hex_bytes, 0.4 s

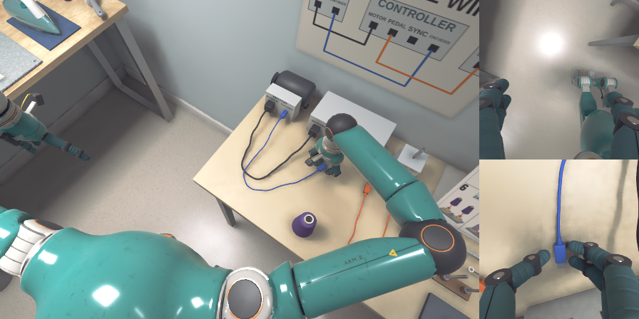R 226 781 340, 5 100 2, -54 1 84, 23, tips 0 -20 145, 12 20 146, -12 20 146. L -494 560 302, 0 100 0, 97 0 -24, 126, tips 0 75 145, 12 -74 147, -12 -74 147. Base. Camera 807, -5 90 43, 100 6 0

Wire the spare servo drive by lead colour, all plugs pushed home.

8057FF85A800800800CE38007B9821800835821800835821800800800800800800000800800800800800800800800800800800800
